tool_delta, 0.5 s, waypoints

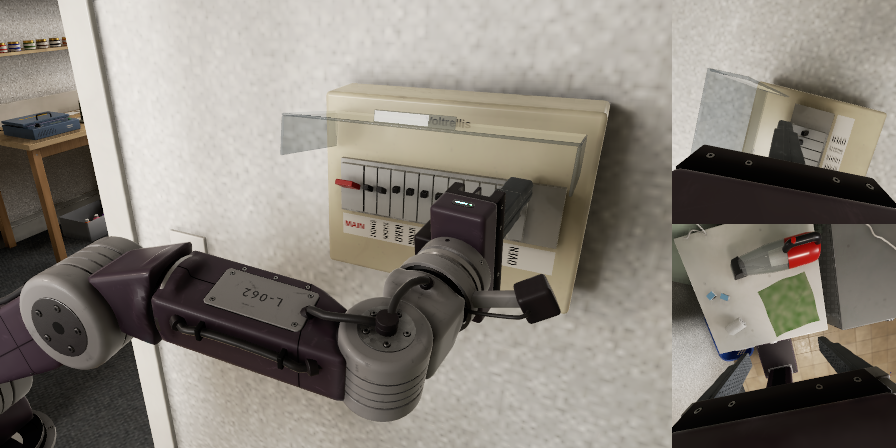R -226 427 -70, 0 100 0, -46 0 -89, 110. L 184 192 499, 59 -17 79, 11 98 14, 0. Camera 1705, -1 41 91, 100 1 0

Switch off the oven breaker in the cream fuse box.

R500500500500500500500 L501529511500501500500
